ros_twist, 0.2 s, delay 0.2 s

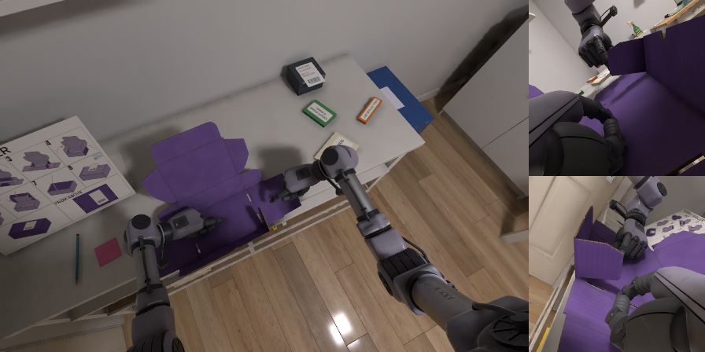R 453 -230 855, 4 20 -98, 22 95 21, 0, tips 33 78 95, 26 110 121, 5 40 64, -11 37 59, -27 36 55. L 483 60 806, 3 -37 -93, -7 92 -38, 0, tips 33 -78 95, 26 -110 121, 5 -40 64, -11 -37 58, -27 -36 54. Base. Camera 215 -26 1662, 38 -18 -91, -42 -91 0

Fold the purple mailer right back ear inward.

right_twist: {linear: {x: 0.227, y: -0.032, z: -0.011}, angular: {x: 0.00, y: -0.02, z: -0.44}}
right_gripper: {position: 0.000}
right_thumb: {thumb_x: 0.000, thumb_y: 0.000, thumb_z: 0.000}
right_index: {index_x: 0.000, index_y: 0.000, index_z: 0.000}
right_middle: {middle_x: 0.000, middle_y: 0.000, middle_z: 0.000}
right_ring: {ring_x: 0.000, ring_y: 0.000, ring_z: 0.000}
right_little: {little_x: 0.000, little_y: 0.000, little_z: 0.000}
left_twist: {linear: {x: 0.000, y: 0.000, z: 0.000}, angular: {x: 0.00, y: 0.00, z: 0.00}}
left_gripper: {position: 0.000}
left_thumb: {thumb_x: 0.000, thumb_y: 0.000, thumb_z: 0.000}
left_index: {index_x: 0.000, index_y: 0.000, index_z: 0.000}
left_middle: {middle_x: 0.000, middle_y: 0.000, middle_z: 0.000}
left_ring: {ring_x: 0.000, ring_y: 0.000, ring_z: 0.000}
left_little: {little_x: 0.000, little_y: 0.000, little_z: 0.000}
cmd_vel: {linear: {x: 0.000, y: 0.000}, angular: {z: 0.00}}
